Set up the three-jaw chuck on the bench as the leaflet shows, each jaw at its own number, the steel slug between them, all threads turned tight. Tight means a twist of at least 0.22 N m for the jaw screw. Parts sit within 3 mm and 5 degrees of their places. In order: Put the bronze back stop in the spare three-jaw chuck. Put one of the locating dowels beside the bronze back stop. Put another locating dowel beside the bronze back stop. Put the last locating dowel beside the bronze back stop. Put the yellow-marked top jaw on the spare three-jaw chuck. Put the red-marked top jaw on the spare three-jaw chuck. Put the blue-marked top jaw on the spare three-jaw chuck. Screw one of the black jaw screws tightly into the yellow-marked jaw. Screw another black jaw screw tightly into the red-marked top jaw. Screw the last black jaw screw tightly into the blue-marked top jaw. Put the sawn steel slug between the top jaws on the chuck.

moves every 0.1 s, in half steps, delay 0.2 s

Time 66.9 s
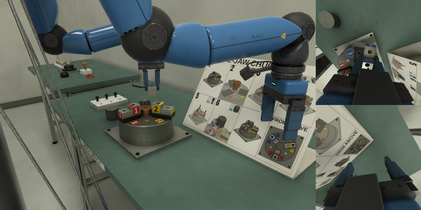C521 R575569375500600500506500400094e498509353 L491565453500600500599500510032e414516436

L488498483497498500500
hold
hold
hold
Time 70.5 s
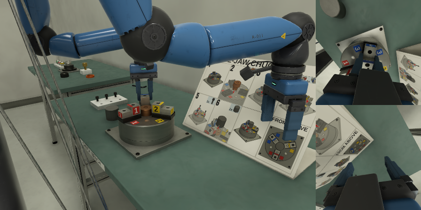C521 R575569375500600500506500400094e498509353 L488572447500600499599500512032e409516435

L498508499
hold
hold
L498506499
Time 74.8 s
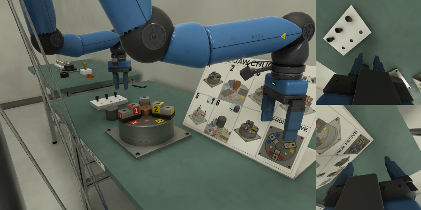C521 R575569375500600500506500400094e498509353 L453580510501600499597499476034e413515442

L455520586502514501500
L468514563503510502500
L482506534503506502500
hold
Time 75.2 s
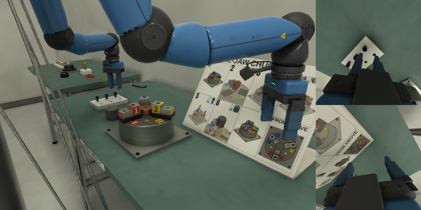C521 R575569376500600500506500400094e498509353 L443585529500600499594500465034e416513455

L500500500
L500500500500500500500
hold
L500502500
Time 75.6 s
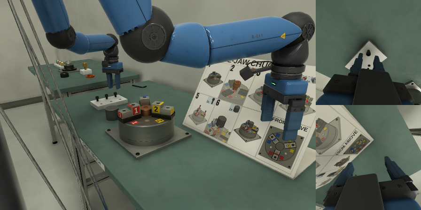C521 R575569375500600500506500400094e498509353 L442585530500600500593500464034e416513456

L502516501
L502530501
L502534501
L500532500
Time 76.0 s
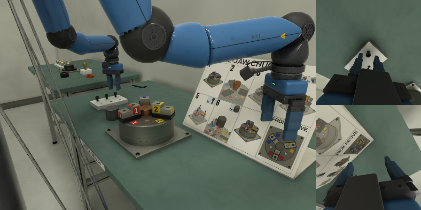C521 R575569375500600500506500400094e498509353 L443589531500600499593500464034e416513457

L500518500
hold
hold
L498498499500500500466
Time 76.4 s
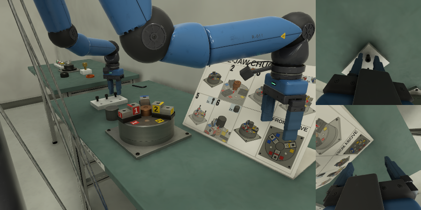C521 R575569375500600500506500400094e498509353 L443593531500600500593500464034e417512458

hold
L500500500
hold
hold
hold
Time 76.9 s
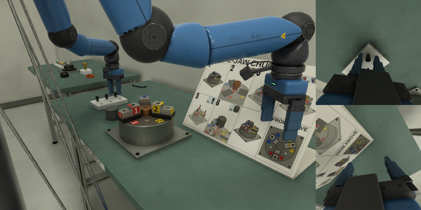C521 R575569375500600500506500400094e498509353 L443593531500600500593500464030e417512458

hold
hold
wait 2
L501464498
L505432494500504500500
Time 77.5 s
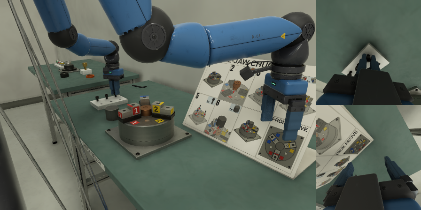C521 R575569375500600500506500400094e498509353 L443593531500600500593500464014e417512458

L517428470500514500500
L533438442500524500500
L550452417500534500500
L561466398498542499500
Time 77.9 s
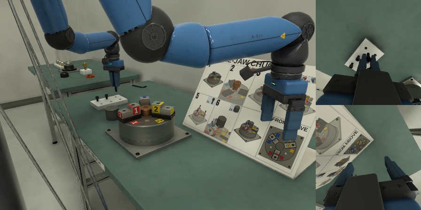C521 R575569375500600500506500400094e498509353 L447578524500600500589500455014e415514451

L564474391497546500500
L564476391497548500500
L565474394498548499500
L565474394498546499500
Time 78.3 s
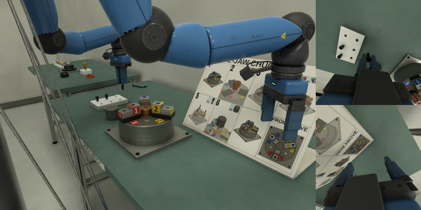C521 R575569375500600500506500400094e498509353 L461571502500600500569501428014e412516439

L564476391498546499500
L564474391498546499500
L564474391497546500500
L566474392497548500500
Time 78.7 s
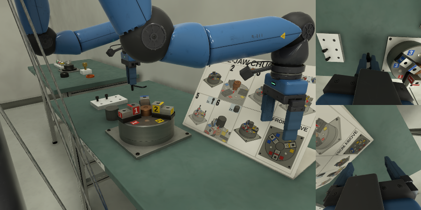C521 R575569375500600500506500400094e498509353 L475566478500600501540501408014e408516435

L566474392497548500500
L566476392498546499500
L567484390498546499500
L565492389497548500500
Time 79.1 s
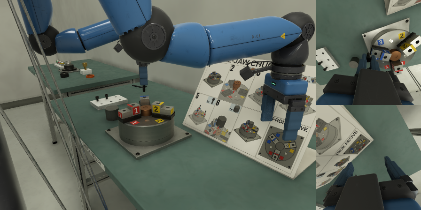C521 R575569375500600500506500400094e498509353 L490560455500600501505501400014e414516436

L564496391497548500500
L561502398498544499500
L546516422498534499500
L530526450498522499500
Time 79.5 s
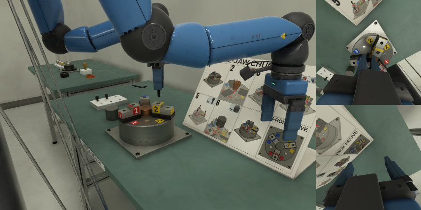C521 R575569375500600500506500400094e498509353 L505559431500600500470500404014e426514434

L514518475
L502506494500502500500
hold
hold
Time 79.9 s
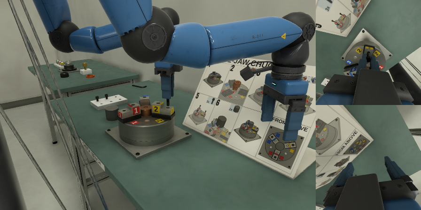C521 R575569375500600500506500400094e498509353 L509563425500600500461500408014e429513433

hold
L501502498
L500502497
L500504497
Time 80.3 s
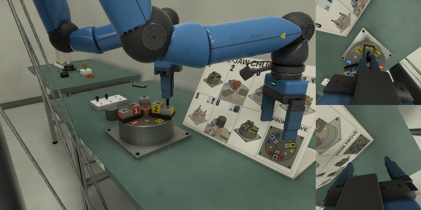C521 R575569375500600500506500400094e498509353 L509563425500600500461500408014e429513433

L498506499
L500506500
hold
L500502500
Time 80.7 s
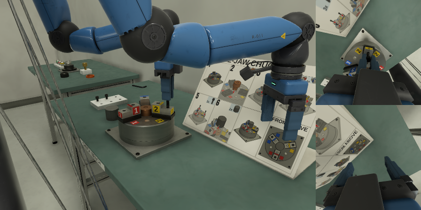C521 R575569375500600500506500400094e498509353 L509565424500600500461500408014e429513433

L500502500
L500504500
L500504500
L497506500
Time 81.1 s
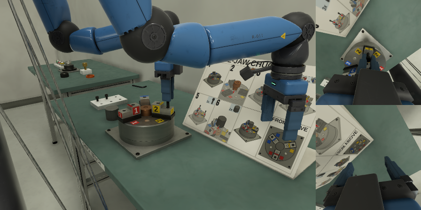C521 R575569375500600500506500400094e498509353 L509565424500600500461500408014e429513433

L497508500
L500510500
L500510500
L500510500
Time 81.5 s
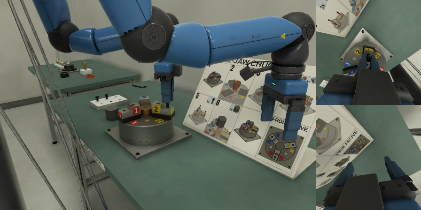C521 R575569375500600500506500400094e498509353 L508567424500600500461500408014e429513433

L500510500
L500510500
L500510500
L498510499
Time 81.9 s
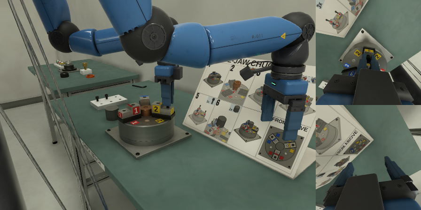C521 R575569375500600500506500400094e498509353 L509570424500600500461500408014e429513433

hold
L500500500
hold
hold
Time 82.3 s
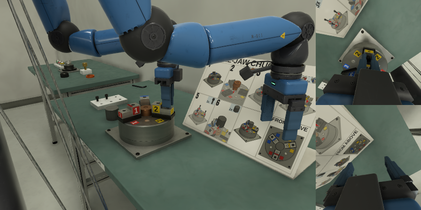C521 R575569375500600500506500400094e498509353 L508570424500600500461500408014e429513433

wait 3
L501500498500500500510
L501500498500500500504
hold
L498502499
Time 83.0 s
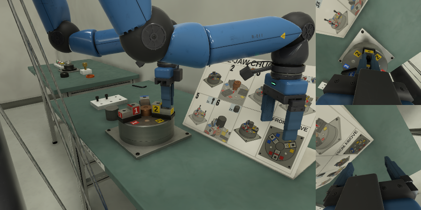C521 R575569375500600500506500400094e498509353 L508570424500600500461500408014e429513433

L497504498
L505504486
L523502470
L529500474
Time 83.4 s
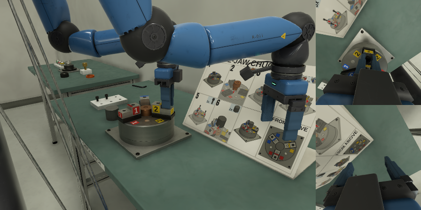C521 R575569375500600500506500400094e498509353 L509571424500600501461501408020e429513432

L522500494497502500500
L500498517
L475498534
L468500523
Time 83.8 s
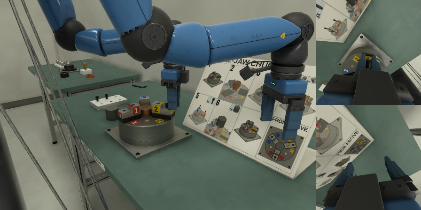C521 R575569375500600500506500400094e498509353 L513571423500600500460500408018e433512432

L475500506
L499500484
L522500467
L532500471
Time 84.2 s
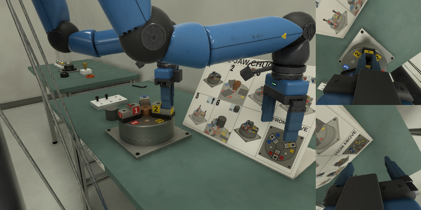C521 R574569376500600500506500400094e498509353 L509571424500600500461500408019e429513432

L526498492
L501498516
L475498534
L466500525
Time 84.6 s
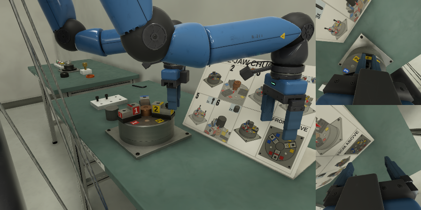C521 R575570375500600500506500400094e498509353 L513571423500600500461500408018e433512432

L474500508
L499500484
L525500464
L534498471
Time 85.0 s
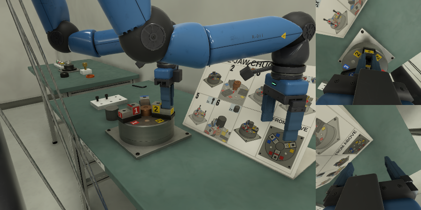C521 R574569376500600500506500400094e498509353 L508571424500600500461500408019e429513432

L523498492
L500498517
L474498535
L466498525
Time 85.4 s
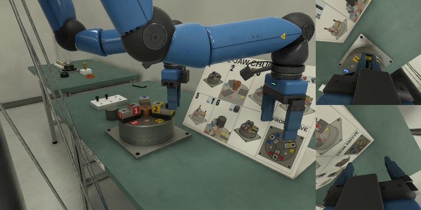C521 R575570375500600500506500400094e498509353 L513571423500600500461500408018e433512432

L472500507
L499500484
L526500465
L534500471
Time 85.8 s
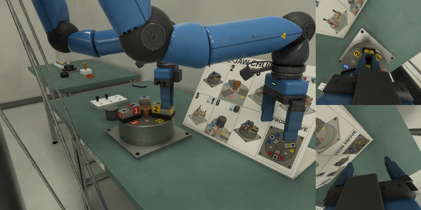C521 R574569376500600500506500400094e498509353 L508571424500600500461500408019e429513432

L523498492
L500498517
L475498534
L466498525
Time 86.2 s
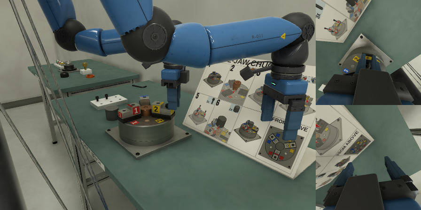C521 R575570375500600500506500400094e498509353 L513571423500600500461500408018e433512432

L474498505
L500500483
L525502466
L533500472
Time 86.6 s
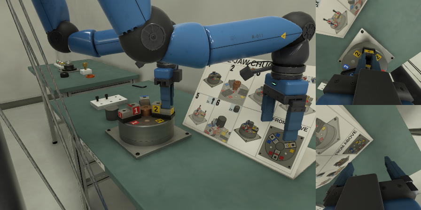C521 R574569376501600500506500400094e498509353 L508571424500600500461500408019e429513432

L523498492
L501498516
L475498534
L466500525
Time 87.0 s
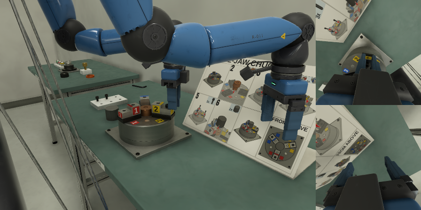C521 R575570375500600500506500400094e498509353 L513571423500600500461500408018e433512432

L474500508
L499500484
L525500464
L534498471
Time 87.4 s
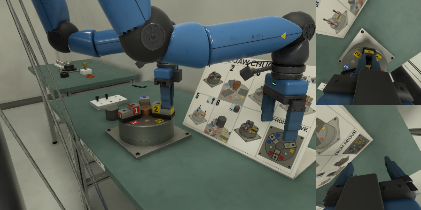C521 R574569376500600500506500400094e498509353 L508571424500600500461500408019e429513432

L523498492
L500498517
L474498535
L466498525
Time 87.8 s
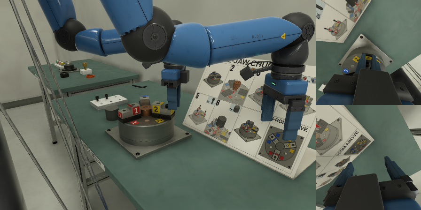C521 R575570375500600500506500400094e498509353 L513571423500600500461500408018e433512432

L472500507
L500500483
L526500465
L534500471
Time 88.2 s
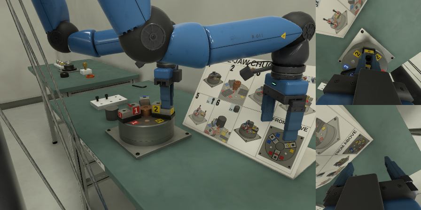C521 R574569376501600500506500400094e498509353 L508571424500600500461500408019e429513432

L523498492
L500496517
L474498535
L466500525
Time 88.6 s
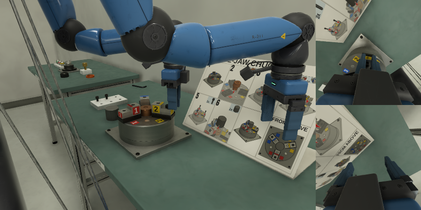C521 R575570375500600500506500400094e498509353 L513571423500600500461500408018e433512432

L474502505
L496500485
L524500465
L534500471
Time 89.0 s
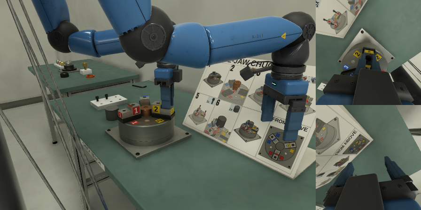C521 R574569376500600500506500400094e498509353 L508571424500600500461500408019e429513432

L529498492
L509498512
L477500530
L472498524498488499500
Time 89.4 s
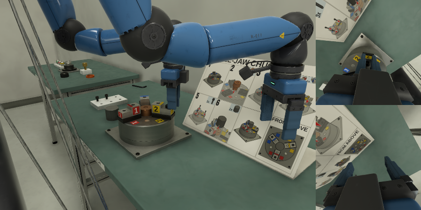C521 R575569375500600500506500400094e498509353 L513571423500600501461500408018e434512432

L480498507500468503500
L482498501501444506500
L483498502500420503482
L494496501502432501500
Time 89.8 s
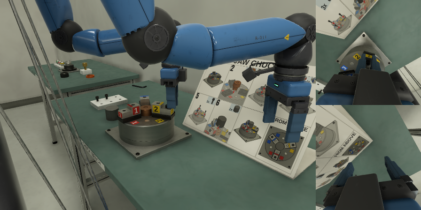C521 R575570375500600500506500400094e498509353 L511571424500600499484499401018e431513432

L501498498502470501500
L503500500502492501500
hold
L503500500
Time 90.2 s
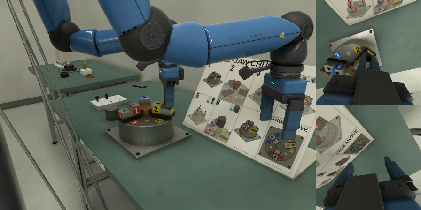C521 R575569375500600500506500400094e498509353 L510571425500600500516500401015e430513433

hold
hold
hold
L504500498500508500500
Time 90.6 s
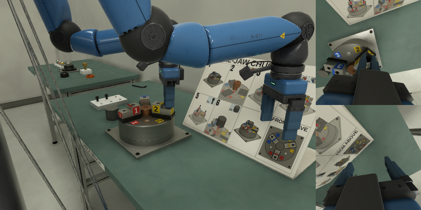C521 R575569375500600500506500400094e498509353 L510571425500600500516500401015e430513433

L505500496500544500500
L504500495498576499500
L504500495498556499500
L500500497500522500500
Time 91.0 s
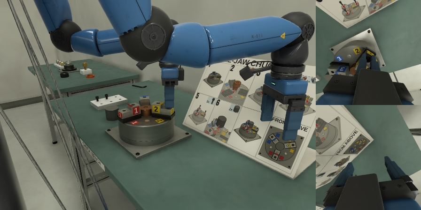C521 R575569375500600500506500400094e498509353 L510571424500600500487500401015e431513432

hold
hold
L500500497500544500500
L499500494500580500500
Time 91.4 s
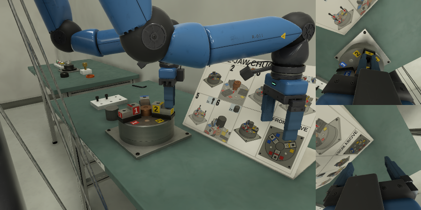C521 R575569375500600500506500400094e498509353 L510571424500600500477500403015e431513432

L498500496498556499500
L498498499498518499500
L500500500500504500500
hold
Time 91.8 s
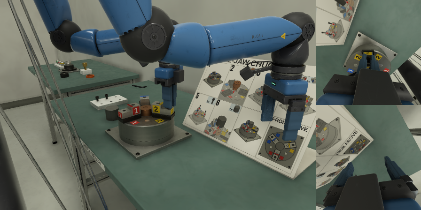C521 R575569375500600500506500400094e498509353 L510571423500600500442500418013e430513432

hold
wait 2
L497500500
hold
hold
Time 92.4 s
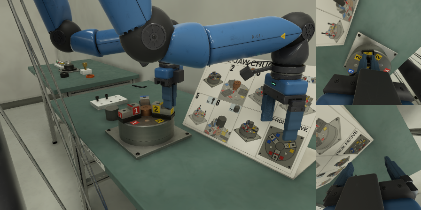C521 R575569375500600500506500400094e498509353 L510571423500600500442500419013e430513432

L496500499500544500500
L494500498500580500500
L496500499500560500500
hold
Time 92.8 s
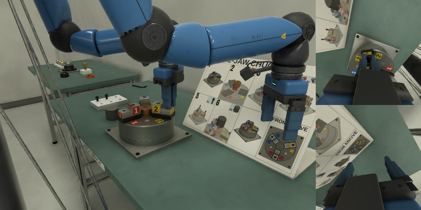C521 R575569375500600500506500400094e498509353 L509571423500600500421500439014e430513432

hold
hold
L500500500500502500510
L500500500500502500504
hold
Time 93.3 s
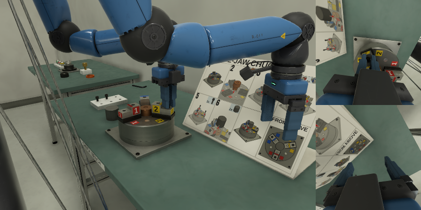C521 R575569375500600500506500400094e498509353 L509571423500600500415500447015e430513432

hold
hold
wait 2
L496476505500498500500
L490456513500492500515
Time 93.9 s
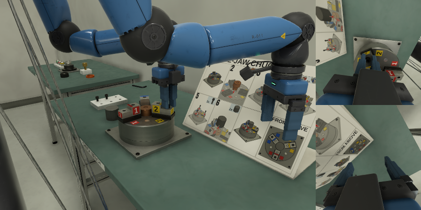C521 R575569375500600500506500400094e498509353 L509571423500600500415500447019e430513432

L471470536500474500500
L450492563500458500500
L436504582500446500500
L429508592502438501500
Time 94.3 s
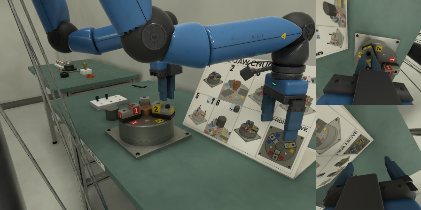C521 R575569375500600500506500400094e498509353 L505565429500600500423500436027e423515434

L427508598502434501500
L427508598500434500500
L426512595500436500500
L426518595502436501500
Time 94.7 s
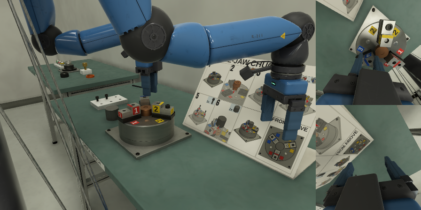C521 R575569375500600500506500400094e498509353 L489566450500600499462500408034e409516435

L428522596502436501500
L428526596502436501500
L428528596502436501500
L428526596502436501500
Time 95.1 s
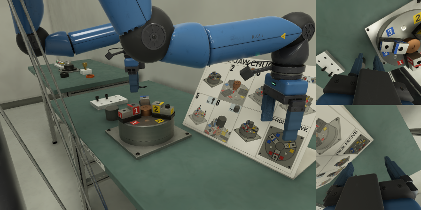C521 R575569375500600500506500400094e498509353 L475570468501600499504499400034e403516432

L427526598502436504500
L428526596503436502500
L428526596502436501500
L428526596502436501500
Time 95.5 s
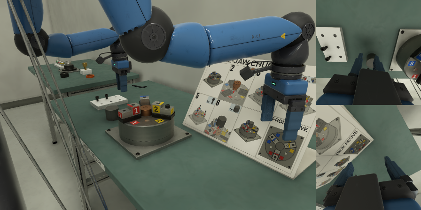C521 R575569375500600500506500400094e498509353 L456576492500600499556499417034e406516431

L430526597502436501500
L430526593502438501500
L441520578502448501500
L457514558500462503500
